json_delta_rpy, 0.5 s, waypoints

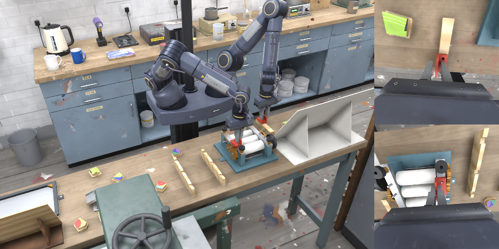R 484 16 115, -1 -1 -100, 1 -100 1, 4. L 296 281 47, 0 0 -100, 0 -100 0, 20. Base. Camera 1437 -579 964, -77 29 -57, 38 92 -5

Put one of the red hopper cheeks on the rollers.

{"right": {"position": {"x": -0.2, "y": 0.0, "z": -0.7}, "rotation": {"roll": 0.0, "pitch": 0.1, "yaw": 0.0}, "grip": 0.15}, "left": {"position": {"x": -0.1, "y": 0.1, "z": 0.1}, "grip": 0.00}, "base": {"forward": 0.1, "left": 0.1, "turn_left": 0.0}}
